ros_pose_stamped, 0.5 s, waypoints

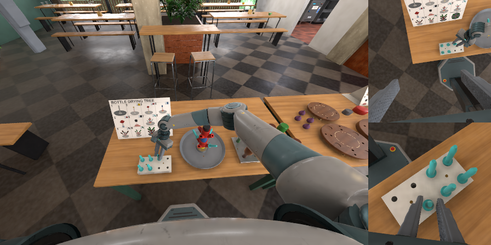R 478 137 76, -29 29 -91, 71 71 0, 28. L 447 359 723, 0 0 -100, 0 -100 0, 128. Base. Camera 132 -3 819, 64 -5 -77, -7 -100 0
right_pose: {position: {x: 0.4777, y: 0.1370, z: 0.0759}, orientation: {x: -0.373, y: -0.904, z: -0.080, w: 0.193}}
right_gripper: {position: 0.0282}
left_pose: {position: {x: 0.4474, y: 0.3593, z: 0.7229}, orientation: {x: 1.000, y: 0.000, z: -0.001, w: 0.001}}
left_gripper: {position: 0.1280}
base: {forward: 0.0000, left: 0.0000, turn_left: 0.000}

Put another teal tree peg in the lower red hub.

right_pose: {position: {x: 0.4775, y: 0.1366, z: 0.0949}, orientation: {x: -0.373, y: -0.904, z: -0.080, w: 0.193}}
right_gripper: {position: 0.0000}
left_pose: {position: {x: 0.4473, y: 0.3594, z: 0.7229}, orientation: {x: 1.000, y: 0.000, z: -0.001, w: 0.000}}
